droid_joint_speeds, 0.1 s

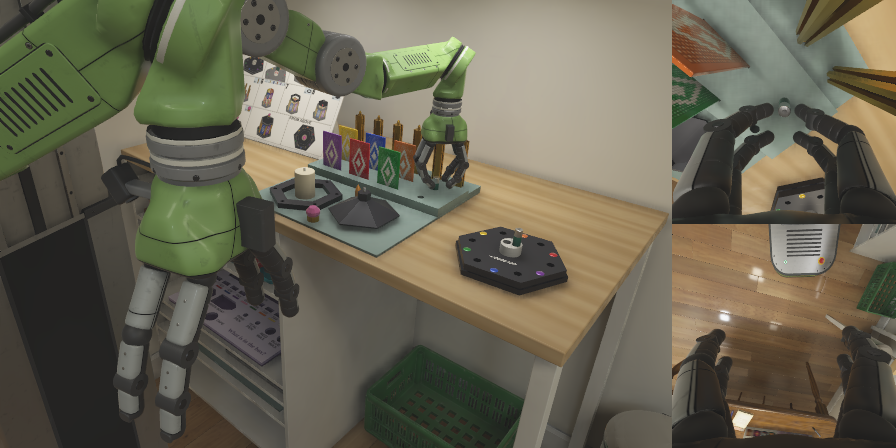R joints -11 -53 92 79 106 163 28, 362 -139 225, 0 0 -100, 0 100 0, 126, tips 18 -74 147, 18 74 147, -18 74 147, -18 -74 147. L joints 64 23 27 41 144 111 -69, 307 673 57, 0 0 -100, 86 52 0, 23, tips 18 19 147, 18 -20 147, -18 -19 146, -18 20 147. Torso joints 838. Base. Camera 586 -384 501, -40 79 -46, 89 45 1

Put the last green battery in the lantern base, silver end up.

[0.00, 0.00, 0.00, 0.00, 0.00, 0.00, 0.00, 0.00, 0.000, 0.000, 0.000, 0.000, 0.000, 0.000, 0.000, 0.000, 0.000, 0.000, 0.000, 0.000, 0.00, 0.02, -0.04, -0.02, 0.03, -0.06, 0.03, 0.90, 0.000, 0.000, 0.000, 0.000, 0.000, 0.000, 0.000, 0.000, 0.000, 0.000, 0.000, 0.000, 0.000, 0.000, 0.000, 0.00]
